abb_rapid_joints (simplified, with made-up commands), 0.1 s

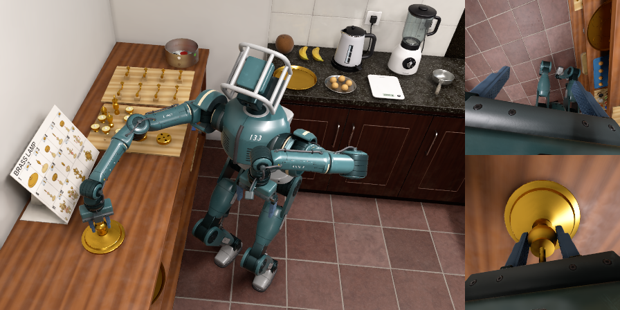R joints 99 24 -123 44 -62 77 137, 627 -284 65, 0 0 -100, -84 54 0, 46. L joints 147 47 -119 104 129 -97 50, 381 229 323, 0 0 -100, 0 -100 0, 110. Torso joints 303. Base. Camera 1208 657 1407, -62 -39 -68, -57 82 4
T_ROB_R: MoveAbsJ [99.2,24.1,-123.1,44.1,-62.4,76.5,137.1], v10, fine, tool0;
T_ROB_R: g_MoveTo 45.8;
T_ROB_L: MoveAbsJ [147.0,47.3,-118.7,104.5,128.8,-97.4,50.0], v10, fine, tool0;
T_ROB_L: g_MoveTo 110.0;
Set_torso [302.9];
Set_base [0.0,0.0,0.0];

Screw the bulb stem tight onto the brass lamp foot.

T_ROB_R: MoveAbsJ [100.1,23.2,-126.9,43.9,-58.9,75.3,158.6], v200, fine, tool0;
T_ROB_R: g_MoveTo 40.2;
T_ROB_L: MoveAbsJ [146.9,47.4,-118.8,104.7,128.6,-97.2,50.0], v10, fine, tool0;
Set_torso [304.5];
Set_base [-0.1,0.0,0.0];
